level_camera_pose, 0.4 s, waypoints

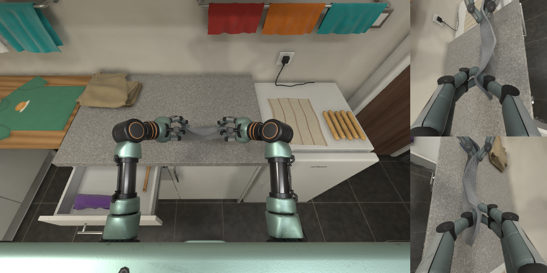R 63 576 424, -61 60 51, 0 -65 76, 0, tips 0 -8 147, 12 6 148, -12 6 147. L -81 574 424, 57 63 53, 0 65 -76, 0, tips 0 6 147, 12 -7 148, -12 -9 147. Base. Head 0 56. Camera 911, 0 83 56, 100 0 0
R516644356439560551500435576000t500500500i500500500m500500500 L480643356557563553500565424000t500500500i500500500m500500500 B500500500 E500500

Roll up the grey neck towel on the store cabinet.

R516633357438559552500434575000t500520490i500483492m500486494 L480633358559561554500566425000t500481490i500515493m500514494
